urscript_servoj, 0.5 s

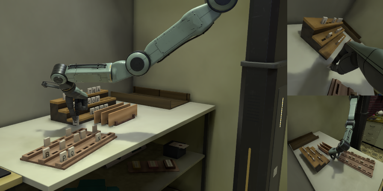R joints -30 45 42 -38 -98 104, 695 207 64, 1 -5 -100, 26 -97 5, 0, tips 19 45 149, 22 67 151, 8 52 82, -13 49 74. Torso joints 647. Base. Camera -456 1198 477, 59 -78 -20, -80 -60 1
servoj([-0.5316, 0.7855, 0.7370, -0.6696, -1.7074, 1.8094])
rq_move(255)
set_thumb([0.019, 0.045, 0.149])
set_index([0.022, 0.067, 0.151])
set_middle([0.008, 0.052, 0.082])
set_ring([-0.013, 0.049, 0.074])
set_torso([0.647])
set_base([0.000, 0.000, 0.0000])

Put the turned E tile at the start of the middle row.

servoj([-0.4819, 0.6709, 1.0484, -0.6890, -1.5944, 1.3647])
set_thumb([0.020, 0.054, 0.147])
set_index([0.023, 0.059, 0.149])
set_middle([0.008, 0.053, 0.078])
set_ring([-0.013, 0.049, 0.071])
set_base([0.000, 0.000, 0.0001])
